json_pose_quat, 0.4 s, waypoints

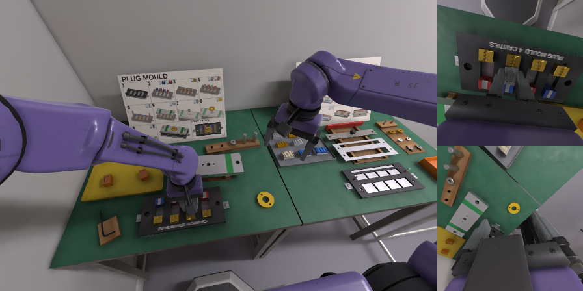R 420 -255 220, 0 0 -100, -65 -76 0, 94. L 375 39 48, -9 0 -100, 1 100 0, 26. Base. Camera 128 -13 595, 66 -11 -74, -17 -99 0
{"right": {"position": [0.420, -0.255, 0.220], "rotation": [0.000, -0.939, 0.344, -0.002], "gripper": 0.094}, "left": {"position": [0.375, 0.039, 0.048], "rotation": [0.043, -0.004, -0.999, 0.000], "gripper": 0.026}, "base": [0.000, 0.000, 0.000]}

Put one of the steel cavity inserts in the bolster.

{"right": {"position": [0.420, -0.255, 0.221]}, "left": {"position": [0.375, 0.039, 0.045], "gripper": 0.000}}
